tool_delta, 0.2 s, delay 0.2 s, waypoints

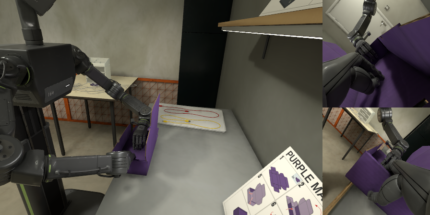R -138 547 608, 1 96 27, 4 -27 96, 22, tips 13 25 103, 18 60 105, 4 60 105, -10 58 102, -23 56 92. L -109 560 761, -8 88 -47, 17 47 86, 0, tips 12 -41 99, 21 -41 105, 3 -41 104, -10 -42 102, -23 -44 92. Base. Camera 1392, 1 40 92, 100 -3 0

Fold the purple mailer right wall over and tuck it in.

R500494498502500499484t500512497i500488497m500494499r500499500l500500500 L501504508500502500500t495503500i500501500m501500501 B500500500
